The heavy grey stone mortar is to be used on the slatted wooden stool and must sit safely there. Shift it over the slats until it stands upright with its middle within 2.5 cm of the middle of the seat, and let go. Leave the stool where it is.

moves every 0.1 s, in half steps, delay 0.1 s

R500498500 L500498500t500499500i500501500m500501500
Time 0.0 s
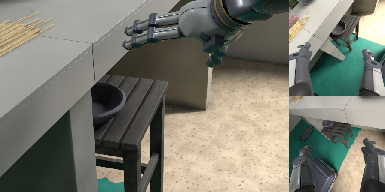C529 R568573577430560462478532592126t500425646i512574647m488574647e622540577 L508573421457563565590538523126t500575645i512426647m488426647e559538387

L498506504496500500500t500491500i500509500m500509500
L492520512488502502500t500488500i500512500m500512500
L487534522478502505500t500489500i500511500m500511500
L483546530472502505500t500492500i500511500m500511500
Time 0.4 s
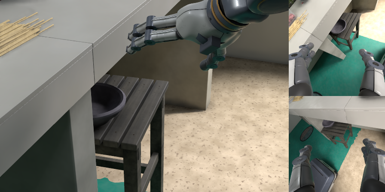C529 R568573577430560462478532592126t500425646i512574647m488574647e622540577 L506577423457567560589541519109t500564646i512437647m488437647e557539391

L483554538468504503500t500493500i500511500m500511500
L485558544466504503500t500494500i500511500m500511500
L489558550466504503500t500494500i500511500m500511500
L495562554466504503500t500494500i500511500m500511500
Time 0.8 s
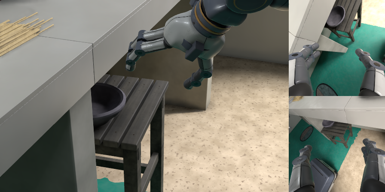C529 R568573577430560462478532592126t500425646i512574647m488574647e622540577 L503589432457579545589545506089t500556646i512450647m488450647e555544405

L501564556468508503500t500493500i500511500m500511500
L507566560470510503500t500492500i500512500m500512500
L510568562474512505500t500491500i500511500m500511500
L512568562478516507500t500491500i500505500m500505500
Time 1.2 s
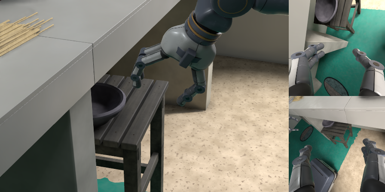C529 R568573577430560462478532592126t500425646i512574647m488574647e622540577 L504604444457585530588547490067t500547646i512463647m488463647e555551421

L506566564484520508500t500491500i500505500m500505500
L496562566488522510500t500491500
L484558568492522514500t500499499
L478552571494522516500t500491498i500509498m500509498
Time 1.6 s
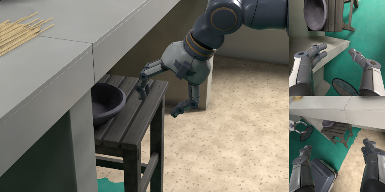C529 R568573577430560462478532592126t500425646i512574647m488574647e622540577 L503617457455585528581552473053t500538646i512467647m488467647e554562433

L470546571497522520500t500498499i500502499m500502499
L464538569499522522500t500490499i500506499m500506499
L458532567499520524500t500499501i500496501m500496501
L452524563499518526500
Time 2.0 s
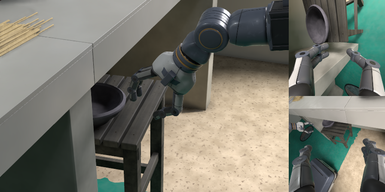C529 R568573577430560462478532592126t500425646i512574647m488574647e622540577 L495626472448579533568562460042t500531645i512472646m488472646e550572443

L453518553499516524500
L461512537500514520500
L474508519500508514500
hold
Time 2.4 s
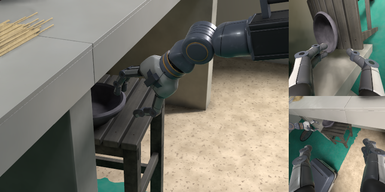C529 R568573577430560462478532592126t500425646i512574647m488574647e622540577 L487630481441571538554570453047t500533646i512468647m488468647e546579448

hold
hold
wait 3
L500494498
hold
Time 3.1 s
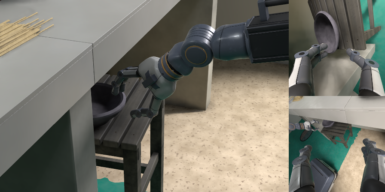C529 R568573577430560462478532592126t500425646i512574647m488574647e622540577 L487630481440571538554570453048t500533646i512468647m488468647e546579448

hold
hold
L492514510t500495500i500505500m500505500
L483530520
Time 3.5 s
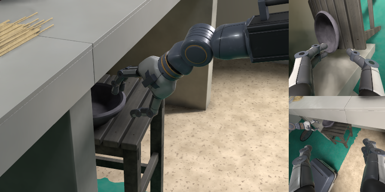C529 R568573577430560462478532592126t500425646i512574647m488574647e622540577 L487629481440570538554571454047t500533646i512468647m488468647e545580448

L475538527t500495500i500505500m500505500
L475538525t500495500i500505500m500505500
L477534523t500494500i500505500m500505500
L478528519t500494500i500505500m500505500
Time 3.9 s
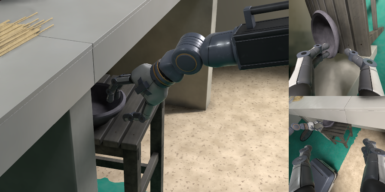C529 R568573577430560462478532592126t500425646i512574647m488574647e622540577 L481638486440571538554571454035t500527646i512475647m488475647e539587453

L482522514t500494500i500505500m500505500
L484518510t500494500i500505500m500505500
L490512506t500495500i500505500m500505500
L492506504t500495500i500505500m500505500
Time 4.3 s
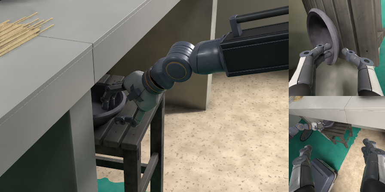C529 R568573577430560462478532592126t500425646i512574647m488574647e622540577 L478643489440571538554570454022t500519646i512480647m488480647e536591455

Lt500495500i500505500m500505500
Lt500495500i500505500m500505500
Lt500500499i500505500m500505500
Li500505500m500505500
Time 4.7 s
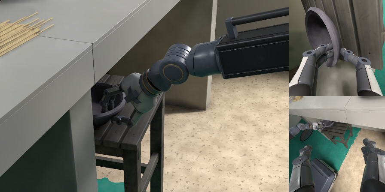C529 R568573577430560462478532592126t500425646i512574647m488574647e622540577 L477643489440571538554570453012t500515646i512486647m488486647e535591456

L500498500i500506500m500506500
Lt500499500i500501500m500501500
Lt500491497i500506497m500506497
L502498498500502498500t500482493i500512494m500512494
L502498504t500478489i500517491m500517491
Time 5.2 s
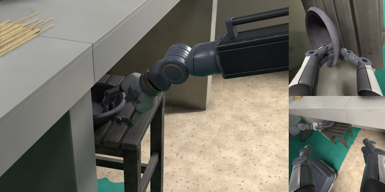C529 R568573577430560462478532592126t500425646i512574647m488574647e622540577 L477644489440571538554570453009t500515645i512489647m488489647e535591456

L504498512i500517492m500517492
L509496526t500479490i500517492m500517492
L513496540
L515496552m500515493
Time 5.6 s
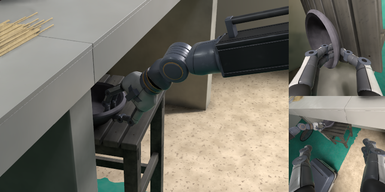C529 R568573577430560462478532592126t500425646i512574647m488574647e622540577 L478644493441571538554570453007t500514645i512489647m488491646e536591459

L515496556i500518492
L513496556
L513496556i500520491m500512495
L515496556
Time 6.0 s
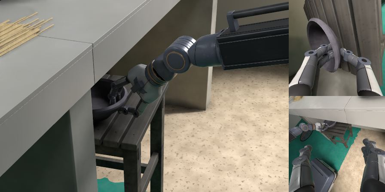C529 R568573577430560462478532592126t500425646i512574647m488574647e622540577 L481644503441571538554570454008t500515645i512487648m488492645e538591468

L515498556500502502500i500522489m500511496
L513496550
L511496542
L509496528
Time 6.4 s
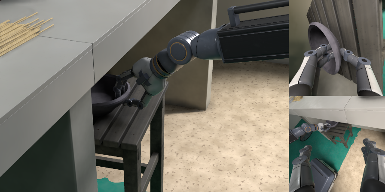C529 R568573577430560462478532592126t500425646i512574647m488574647e622540577 L483644512440571537555570454008t500515645i512486648m488493645e540592475

Li500524488m500509496
hold
hold
hold
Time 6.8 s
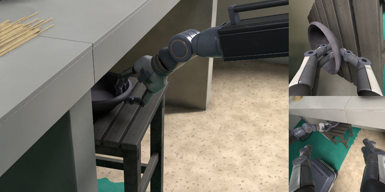C529 R568573577430560462478532592126t500425646i512574647m488574647e622540578 L484644513440571538554570454009t500515645i512486648m488492645e540592476

Lt500489496i500513495m500505499
L502496502t500501500i500501500m500501500
L500496500t500501500i500499500m500499500
L502496498t500502500i500497500m500497500
L508490494t500503499i500497499m500496499
L516482488t500508500i500491499m500489501
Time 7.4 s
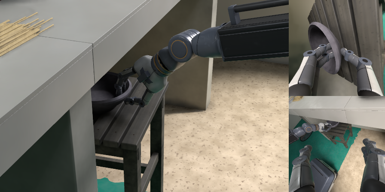C529 R568573577430560462478532592126t500425646i512574647m488574647e622540578 L484643513440571538554570453015t500518645i512482648m488490645e540591476

L531466475498500494500t500516500i500484498m500481501
L549454463494500488500t500522500i500476497m500474501
L557448453490500484500t500526500i500473498m500471501
L559452449488500482500t500527500i500474499m500470500
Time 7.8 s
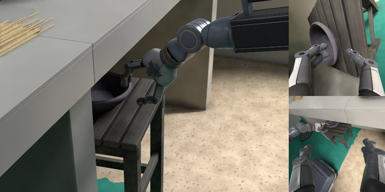C529 R568573577430560462478532592126t500425646i512574647m488574647e622540578 L493635506445576535558565451060t500540646i512460646m488465647e546582470

L559460447488500480500t500526500i500476500m500471500
L557464445488500482500t500527499i500476500m500472499
L549472451490500484500t500517500i500486501m500484500
L537478461492500488500t500508501i500492501m500490500
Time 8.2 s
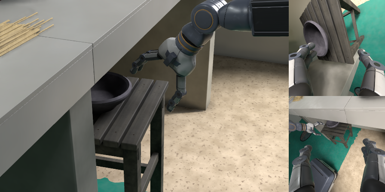C529 R568573577430560462478532592126t500425646i512574647m488574647e622540578 L505628495455585529565553446123t500572646i512431647m488432647e553571464

L521488477496500492500t500504500i500495500m500494500
Lt500503499
Lt500502499
hold
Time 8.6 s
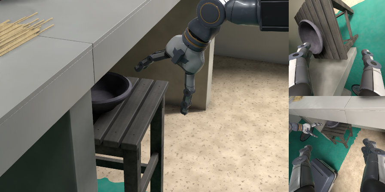C529 R568573577430560462478532592126t500425646i512574647m488574647e622540577 L508627492458587527567550445126t500575646i512426647m488425647e554569462

hold
hold
hold
hold
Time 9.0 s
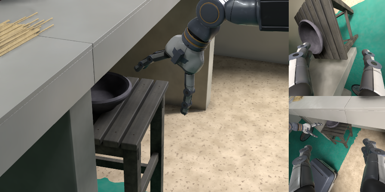C529 R568573577430560462478532592126t500425646i512574647m488574647e622540577 L507627493458587527567550445126t500576645i512426646m488425647e554569462

hold
hold
hold
hold
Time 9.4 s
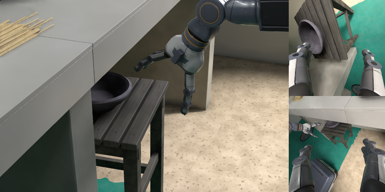C529 R568573577430560462478532592126t500425646i512574647m488574647e622540577 L507627493458587527567550445126t500576645i512426646m488425647e554569462

done
